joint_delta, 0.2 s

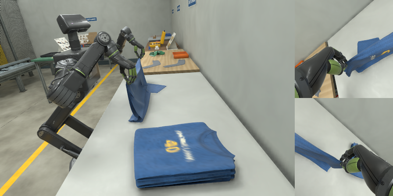R joints 71 70 -34 125 -100 104 -133, 391 -308 233, -7 0 -100, 100 -2 -7, 0, tips 17 45 122, 23 59 126, 3 58 125, -13 51 122, -28 53 109. L joints 76 69 -40 125 81 -103 48, 396 296 232, -8 0 -100, -100 0 8, 0, tips 17 -47 121, 22 -61 126, 4 -58 125, -13 -53 122, -27 -56 109. Torso joints 329. Base. Camera 542 -1119 503, -7 91 -41, 100 4 -8

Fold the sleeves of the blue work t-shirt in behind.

R529521483515529498512500t503526486i497479491m501491495r500500500l500500500 L509509510512524486508500t501478488i498519493m500509496r500500500l500500500 B500500500
